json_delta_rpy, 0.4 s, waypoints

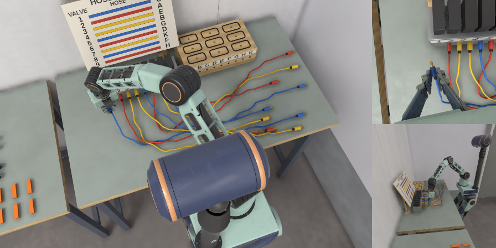R 558 339 103, 18 4 -98, 20 -98 -1, 14. Base. Camera -208 216 1295, 44 -12 -89, -32 -95 -3

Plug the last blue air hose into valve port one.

{"arm": {"position": {"x": 39.0, "y": -14.3, "z": -41.7}, "rotation": {"roll": -0.3, "pitch": -0.5, "yaw": -11.6}, "grip": 0.00}, "base": {"forward": -0.1, "left": 0.0, "turn_left": 0.0}}
